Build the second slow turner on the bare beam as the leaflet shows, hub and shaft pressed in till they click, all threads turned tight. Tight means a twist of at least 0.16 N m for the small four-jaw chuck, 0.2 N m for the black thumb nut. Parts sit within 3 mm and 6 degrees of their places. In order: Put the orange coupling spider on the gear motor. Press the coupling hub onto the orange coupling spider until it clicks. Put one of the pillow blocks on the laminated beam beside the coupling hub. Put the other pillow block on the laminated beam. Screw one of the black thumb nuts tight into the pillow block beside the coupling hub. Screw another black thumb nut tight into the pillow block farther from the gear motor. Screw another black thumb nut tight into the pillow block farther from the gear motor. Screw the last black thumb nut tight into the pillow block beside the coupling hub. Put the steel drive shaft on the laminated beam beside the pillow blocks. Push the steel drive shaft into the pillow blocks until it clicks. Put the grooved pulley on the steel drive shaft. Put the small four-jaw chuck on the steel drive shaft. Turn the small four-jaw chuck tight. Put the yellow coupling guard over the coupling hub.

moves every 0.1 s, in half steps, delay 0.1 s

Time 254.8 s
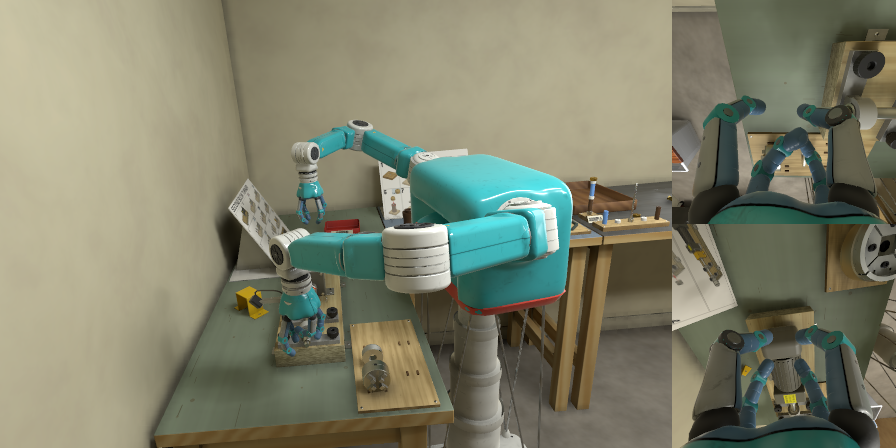C519 R472605573500600500562500422039t500474623i526500623m500526623r474500623e516550631 L472629439500600499428501569000t500528623i535500623m500518592r465500623e523561390

Lm500500492
L502498500502498500500m500499493
L510498503500486502500m500499494
L517498508500470502500m500499496
L525496510500456502500
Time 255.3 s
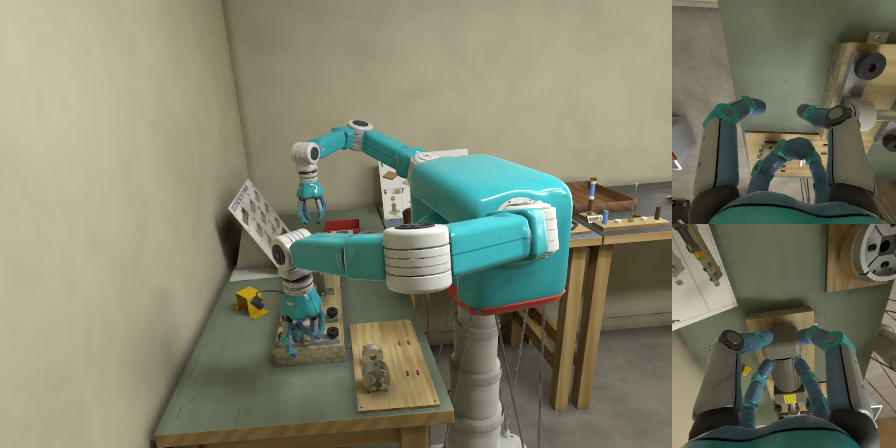C519 R472605573500600500562500422039t500474623i526500623m500526623r474500623e516550631 L473629439500600499423500564000t500528623i535500623m500517581r465500623e524561389

L531498513500446502500m500500499
L537498513498436502500
L541500516498426502500
L543500518498422504500
L545498518498420504500e506482499
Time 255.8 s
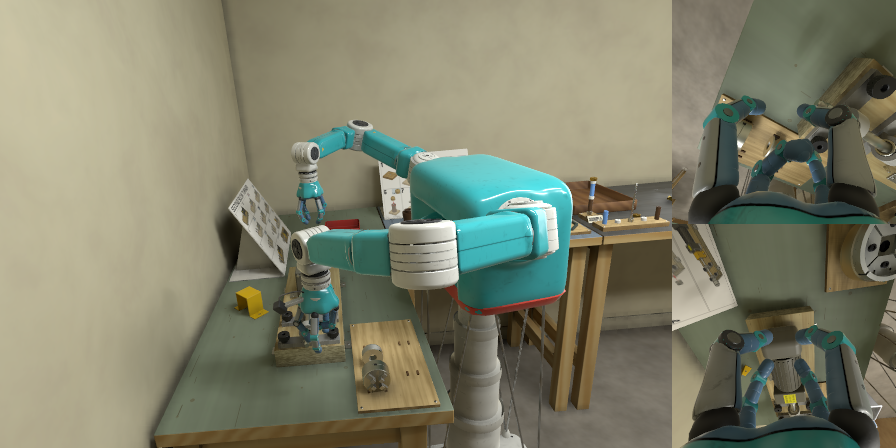C519 R472605573500600500562500422039t500474623i526500623m500526623r474500623e516550631 L482629443499600498401499511000t500528623i535500623m500517579r465500623e526559387

L545498518500418504500e504482502
L545498518500418502500
L545498518500420502500
L545500518500420504500
L544500520498420504500
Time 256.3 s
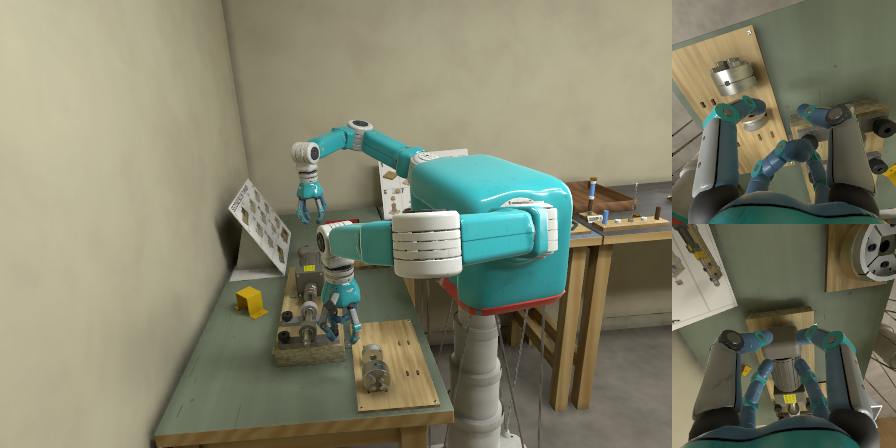C519 R472605573500600500562500422039t500474623i526500623m500526623r474500623e516550631 L494630447498600496419496441000t500528623i535500623m500517579r465500623e527555387

L544498520498420502500
L543500518500420502500e495488512
L541502516500422502500
L537510515500432502500
L531518513500446502500e491498513
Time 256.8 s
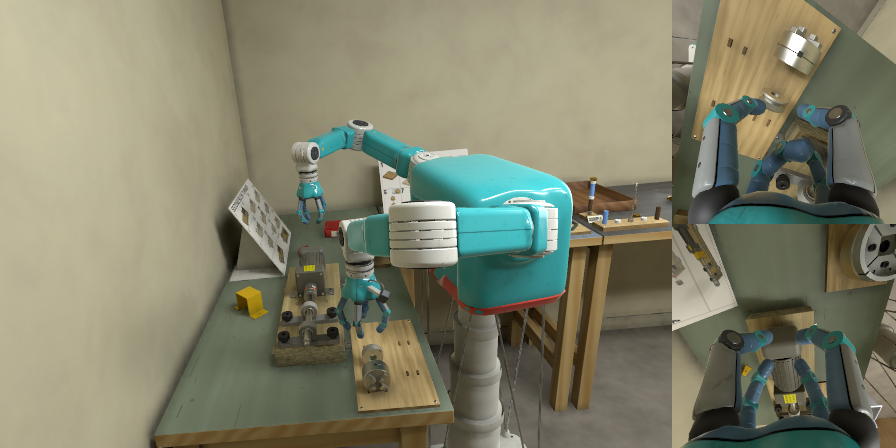C519 R472605573500600500562500422039t500474623i526500623m500526623r474500623e516550631 L505631452499600494479494402000t500528623i535500623m500517579r465500623e526553389

L519522508500466502500e491462533
L513522509500486500500e492408566
L506516503500494500500e500386590
L500504498500496500500e505422565
L500498496
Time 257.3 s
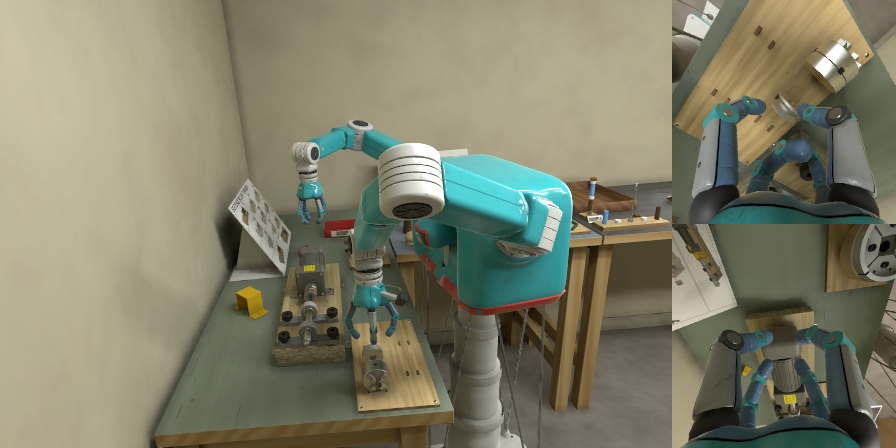C519 R472605573500600500562499422039t500474623i526500623m500526623r474500623e516550631 L509636454500600493501493400000t500528623i535500623m500517579r465500623e524537403

hold
L500498498500500500500
hold
hold
hold
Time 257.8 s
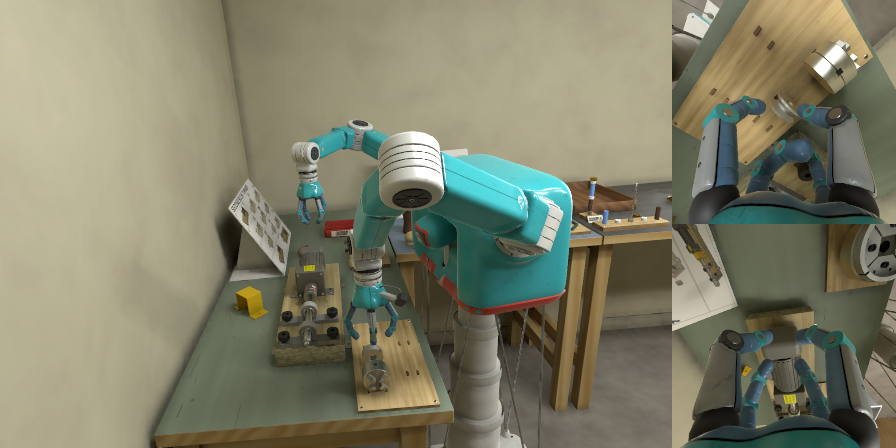C519 R472605573500600500562499422039t500474623i526500623m500526623r474500623e516550631 L508636453500600494502494400000t500528623i535500623m500517579r465500623e525534405

hold
L502498500
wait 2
L502500500
L500510500500498500500e494492524
L498524500e490478549
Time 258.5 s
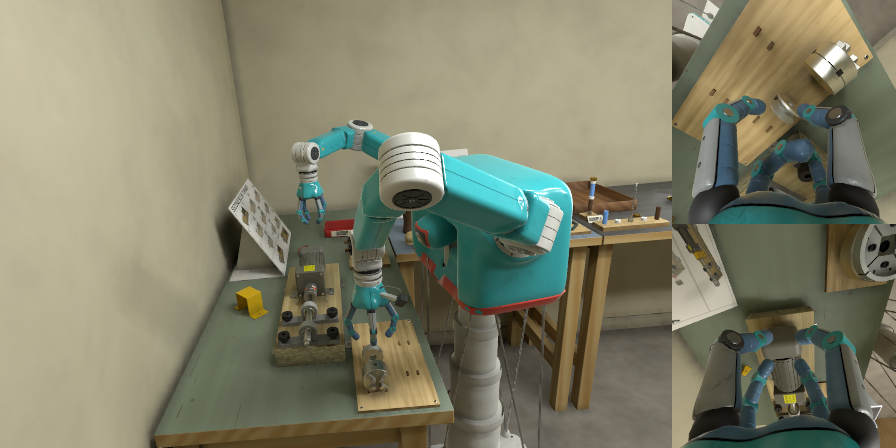C519 R472605573500600500562500422039t500474623i526500623m500526623r474500623e516550631 L509637453500600494502494400000t500528623i535500623m500517579r465500623e524534405

L498532500e488474571
L500536498498498500500e487478581
L500534496e487486579
L500530496e488494569
L500522498e492498551
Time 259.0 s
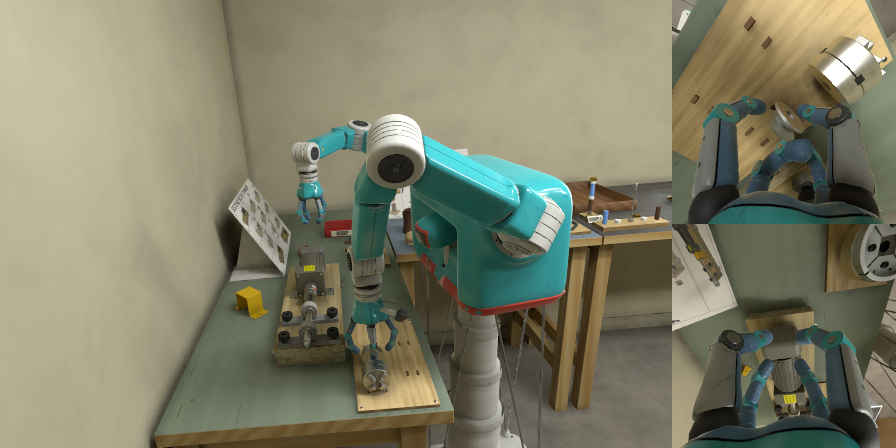C519 R472605573500600500562500422039t500474623i526500623m500526623r474500623e516550631 L508646452501600493503493400000t500528623i535500623m500517579r465500623e521529423

L502516500e493502534
Le496502520
L500500498500500502500
hold
hold
